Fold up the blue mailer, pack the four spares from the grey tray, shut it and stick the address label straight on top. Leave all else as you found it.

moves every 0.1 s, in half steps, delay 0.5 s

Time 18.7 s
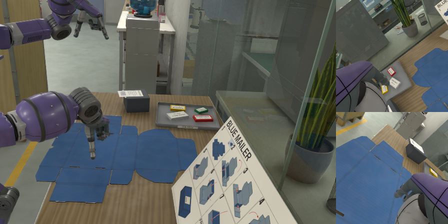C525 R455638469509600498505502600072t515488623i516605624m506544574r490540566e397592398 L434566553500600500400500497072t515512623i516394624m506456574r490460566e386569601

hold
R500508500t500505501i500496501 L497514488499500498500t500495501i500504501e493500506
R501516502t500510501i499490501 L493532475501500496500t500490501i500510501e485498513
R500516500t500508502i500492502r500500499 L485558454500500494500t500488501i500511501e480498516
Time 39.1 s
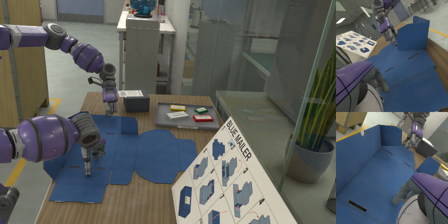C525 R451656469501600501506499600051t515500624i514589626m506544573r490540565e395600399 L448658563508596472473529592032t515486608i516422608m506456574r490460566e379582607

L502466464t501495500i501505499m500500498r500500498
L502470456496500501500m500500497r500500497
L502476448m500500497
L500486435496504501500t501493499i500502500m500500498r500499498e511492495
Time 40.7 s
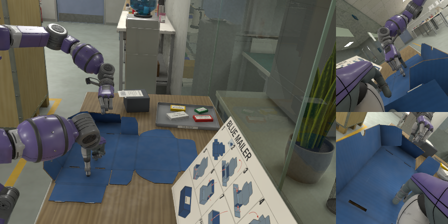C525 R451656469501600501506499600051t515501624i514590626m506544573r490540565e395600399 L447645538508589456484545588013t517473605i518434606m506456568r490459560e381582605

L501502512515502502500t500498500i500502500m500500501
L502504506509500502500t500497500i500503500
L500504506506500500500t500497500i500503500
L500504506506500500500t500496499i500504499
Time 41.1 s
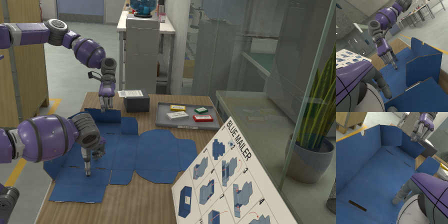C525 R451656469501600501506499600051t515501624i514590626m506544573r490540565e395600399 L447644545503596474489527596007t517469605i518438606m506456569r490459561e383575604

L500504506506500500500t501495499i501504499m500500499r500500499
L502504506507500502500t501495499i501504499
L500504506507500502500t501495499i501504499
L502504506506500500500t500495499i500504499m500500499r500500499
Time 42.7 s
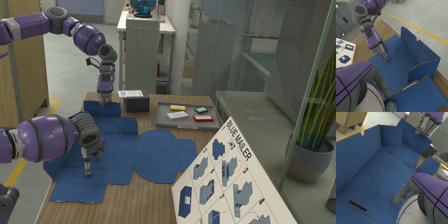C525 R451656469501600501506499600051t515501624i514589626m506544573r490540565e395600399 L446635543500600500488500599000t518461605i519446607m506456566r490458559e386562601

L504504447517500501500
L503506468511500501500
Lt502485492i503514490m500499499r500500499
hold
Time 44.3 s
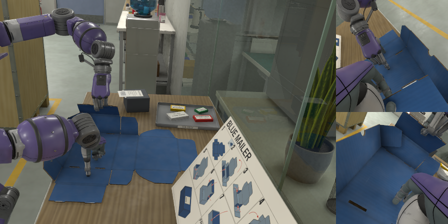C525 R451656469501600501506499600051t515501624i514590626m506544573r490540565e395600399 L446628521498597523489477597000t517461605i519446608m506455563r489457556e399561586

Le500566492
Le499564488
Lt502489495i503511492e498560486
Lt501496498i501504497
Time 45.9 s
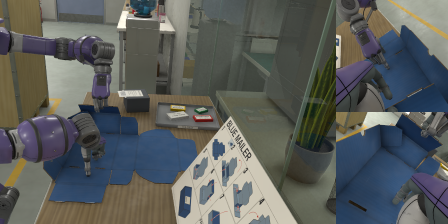C525 R451656469501600501506499600051t515501624i514590626m506544573r490540565e395600399 L446628521498597522489478597011t517472606i518436608m506456566r489458559e398590586

L501502527496500499500
L501504541489500499500t501500498
L502508549483500499500t501500498
L502514551479500498500t501499498
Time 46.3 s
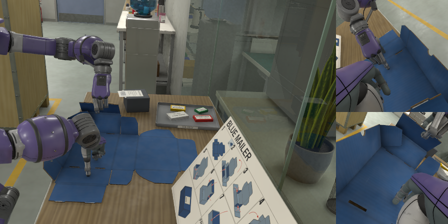C525 R451656469501600501506499600051t515501624i514590626m506544573r490540565e395600399 L446628521498597522489478597027t516484607i517428608m506456573r490460565e398590586

L501514548479500498500t500499498
L501486533t499499500
L501454518493498498500t498499501
L497442513488490493500
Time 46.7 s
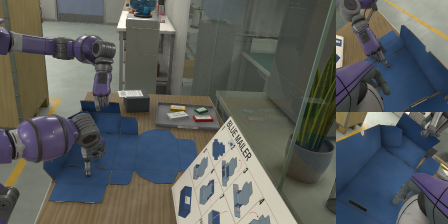C525 R451656469501600501506499600051t515501624i514590626m506544573r490540565e395600399 L446629527498599517489483598026t518483606i517428608m506456574r490460566e395590589

L491454519477482486500t499498500
L483476528465472479500
L478490533456466471500
L476498534454462469500t500499500
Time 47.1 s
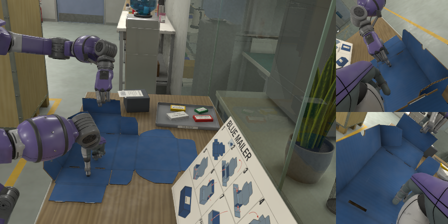C525 R451656469501600501506499600051t515500624i514589626m506544573r490540565e395600399 L446628535500600505489495599023t518481606i517428608m506456574r490460566e388593597

L478500531452462470500
L479500529454466471500
L482500524459470474500
L486502518467472480500
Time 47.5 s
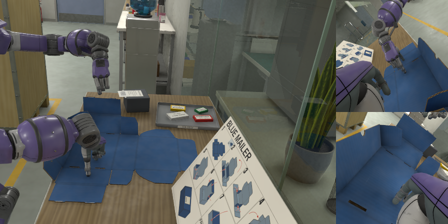C525 R451656469501600501506499600051t515501624i514590626m506544573r490540565e395600399 L443619539516597484472520594022t517479606i517428608m506456574r490460566e371592609

L488506508476472488500
L489506499484474494500
L489504491487476497500
L494502485490484501500
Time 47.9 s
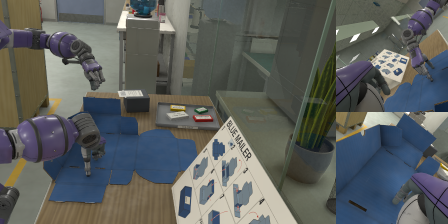C525 R451656469501600501506499600051t515500624i514590626m506544573r490540565e395600399 L440618544538585465460550577021t517478606i517428608m506456574r490460566e353588617

L497502482495490504500
L499504488500490506500
L497504490502490508500
L497506488503490510500
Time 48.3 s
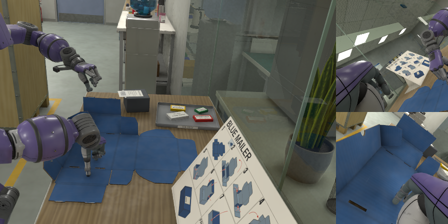C525 R451656469501600501506499600051t515501624i514590626m506544573r490540565e395600399 L437618544552576461452564559021t517478606i517428608m506456574r490460566e342583619

L496506487503492510500
L496506485503492510500
L496506487502492508500
L498506484500492508500
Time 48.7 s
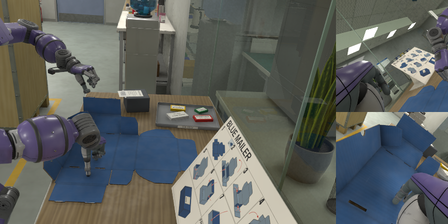C525 R451656469501600501506499600051t515501624i514590626m506544573r490540565e395600399 L436619542554576463445565553021t517478606i517428608m506456574r490460566e343581620

L495506466503484518500
L491512438510472535500
L482518416516464548500e629548457
L479522410517462553500e662550425
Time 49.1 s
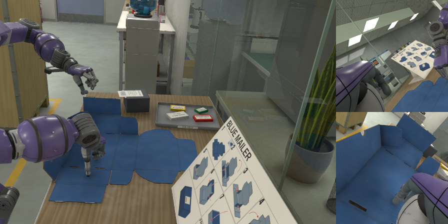C525 R451656469501600501506499600051t515500624i514590626m506544573r490540565e395600399 L435620539551580468438560550021t517478606i517428608m506456574r490460566e345580619

L481520412517460553500e674544395
L481520412517460553500e668536365
L485518425517464545500e632518371
L488512443514472534500
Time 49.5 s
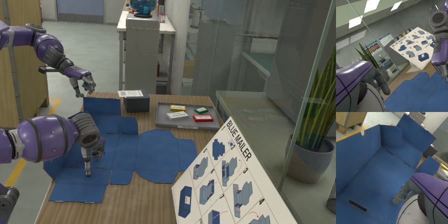C525 R451656469501600501506499600051t515500624i514590626m506544573r490540565e395600399 L432622530541589478422546542021t517478606i517428608m506456574r490460566e353585618

L495508468508484521500
hold
hold
hold
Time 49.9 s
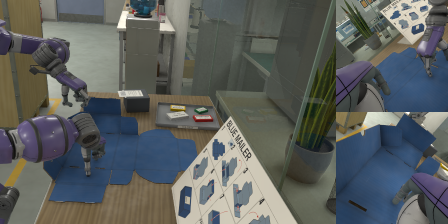C525 R451656469501600501506499600051t515500624i514590626m506544573r490540565e395600399 L427626513509599495403510521021t517478606i517428608m506456574r490460566e385594599

hold
L502502499
L502502501
hold
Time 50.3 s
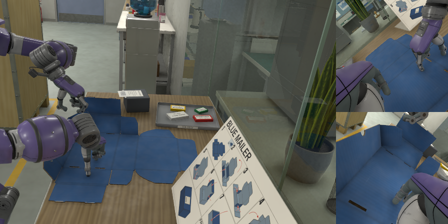C525 R451656469501600501506499600051t515500624i514590626m506544573r490540565e395600399 L425628507497600500401497512021t517478606i517428608m506456574r490460566e398595584

L504502501
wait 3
Lt500502504i499496506m500500505r500500501
Lt501510514i500486515m499495523r500502513
Lt502522517i501474516m498472544r498489539
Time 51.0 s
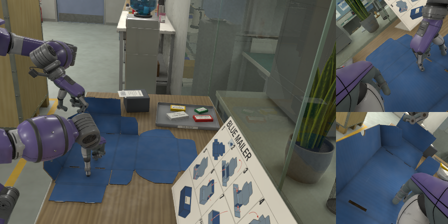C525 R451656469501600501506499600051t515501624i514590626m506544573r490540565e395600399 L425628507497600500401497512021t517478606i517428608m506456574r490460566e397595584

Lt498530512i503472509m497449544r497453554
Lt499523504i505482502m497448527r496436541
Lt498512500m501466510r499450518
Lt499505499i502498500m501482501r501474501
Lm501491500r501489498
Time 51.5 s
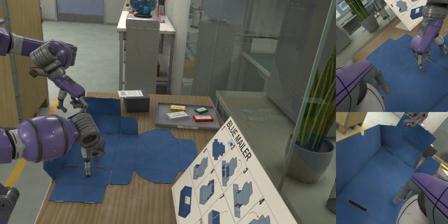C525 R451656469501600501506499600051t515501624i514590626m506544573r490540565e395600399 L425628507497600500401497512032t517484615i516418619m506455588r490462573e397595584

hold
L500504500m500498499r500496499
L500516500
L498532501
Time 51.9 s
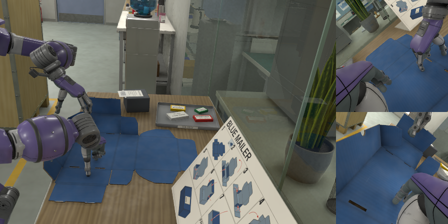C525 R451656469501600501506499600051t515501624i514590626m506544573r490540565e395600399 L425628507497600500401497512096t516511624i521395624m503401626r487402623e397595584

L498554501
L498570501
L504572501
L515562502e487522504
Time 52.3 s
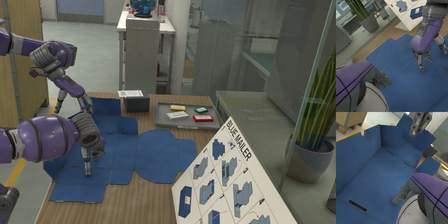C525 R451656469501600501506499600051t515501624i514590626m506544573r490540565e395600399 L425628507497600500401497512096t515512623i521395624m504394626r487393622e397595584

L534534501500498500500e499504498
L548514501
L544508500
L530520502t500495502
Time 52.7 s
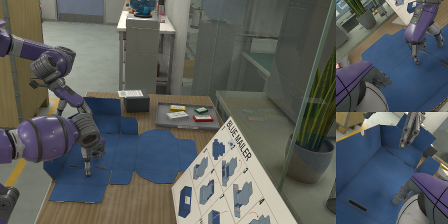C525 R451656469501600501506499600051t515501624i514590626m506544573r490540565e395600399 L424639507497600500401497512096t515512623i521395624m504394625r488393622e395600585

L511538503t500491503
L497554503t500485506
L490564503t500477509
L497564505t500469513
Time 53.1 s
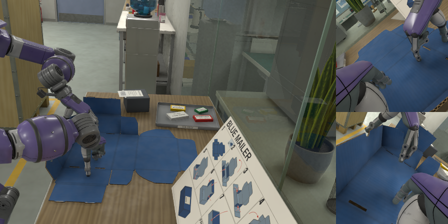C525 R451656469501600501506499600051t515501624i514590626m506544573r490540565e395600399 L431645507496600500401496511096t515518621i521395624m504394625r488393622e394603585

L502556501t502466513
R494516502t501510501i503494500 L502540499t506465512
R494492500t502524500i504480500m500500499r500500498 L504532499t508462512
R497462497t504538497i505465497m500500497r500500497e504474491 L508528500t509463511m501503502e499504498
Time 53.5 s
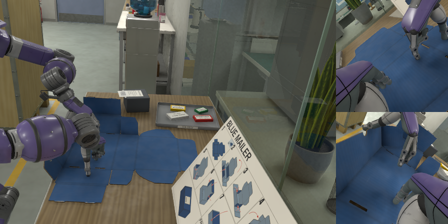C525 R450656469502600501506499600053t514499624i513591626m506544573r490540565e395600399 L430651507494600500401494512096t513531614i521395624m504394625r488393622e393605584

R497428490501506502500t504542491i505460491e495460476 Lt508469508m500510504
R484414486502516499500t503529492i503473492m500500497r500500497 Lm500516505
R462430482506532498500t499472501i498527499m500500504r500500504 Lt503478505i500504502m500519506
R443458476508546498500t498467499i497530493r500500504 Lt501483503i500505502m500522506
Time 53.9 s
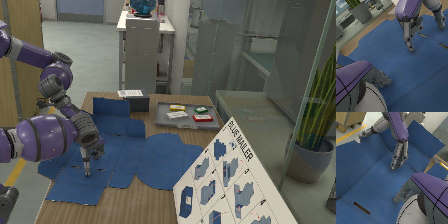C525 R450656469501600500506500600053t513500624i513592625m506544573r490540565e395600399 L429656507498600500401498512096t509524617i521395624m504389623r488393622e391608585

R432476473512554497500t498477490i498521487 Lt500485503m500524506
R428480475513558496500t501504489i500499495m500500501 Lt499487502i500505502m501526505
R429488478513556496500t501517494i502486497m500500497r500500497 Lt499489502m501527505
R436496481512550497500t500499495i500500496m499500500r500500501 Lt498490502i501503501m501527504
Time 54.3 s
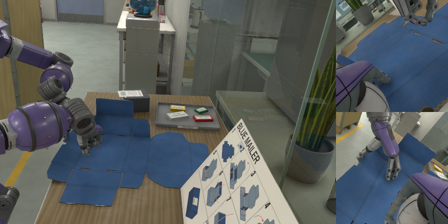C525 R447642467501600500513499599000t517541618i518553620m506544570r490540562e393594394 L430657507500600500401500512096t518507625i521391623m504381622r488393622e391608585

R461502488508530498500t499495496i500504494m500500501r500500501 Lt498491502m501527504
R489502497t498492496 Lt497492502m501527503
R502502501501502502500t500497498 Li500499500m501526503
Lt497491501i500498499m501525502
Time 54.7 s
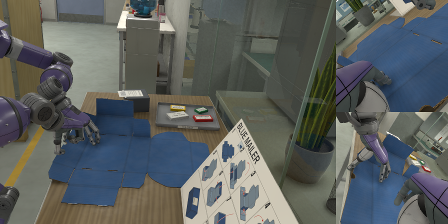C525 R433636461506600507549491587027t516518612i516577613m506544574r490540566e377589380 L430656507501600500401501511096t518506625i521394624m503385623r488393622e391608585

Lt497491502m501524502
L502502499500500500500
Lt496494501
L502504501m501511501
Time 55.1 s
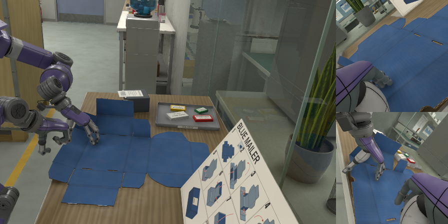C525 R426636460509599510564487576029t515516608i516578608m506544574r490540566e366587374 L431656507502600500401502511096t517510624i522396625m503393625r488393622e391608585

R500500500 Lt498498500m500492501
Lt499499500m500489500
Lt499501500m500485500
Lt500502499m500483499
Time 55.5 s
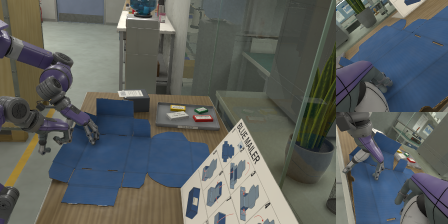C525 R427636460509599510564487575030t516516607i516578608m506544575r490540566e366587374 L431656506505600500401505511084t515505625i521399626m504413626r488393622e391608585

Lt501504499m500484499
Lt502506498m500487498
Lm500491499
Lt501504499m500495499
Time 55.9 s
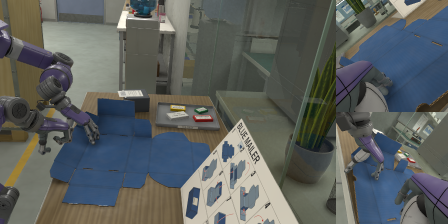C525 R427636460509599510564487576030t516516607i516578608m506544575r490540566e366587374 L431655507503600500401503511087t513505625i521399626m504407626r488393622e391608585

Li500495499
Li500494498m500501500
Li499494498m500505500
Li500498499m500506500
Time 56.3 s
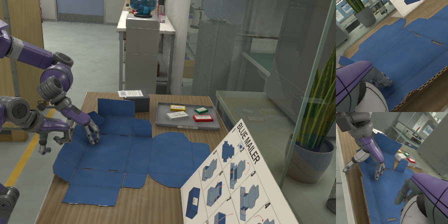C525 R427636460509599510564487576030t516516607i516578608m506544575r490540566e366587374 L431656507503600500401503511096t514509623i521399626m504391625r488393622e391608585

Li500501500m499506501
hold
Lm499504501
hold
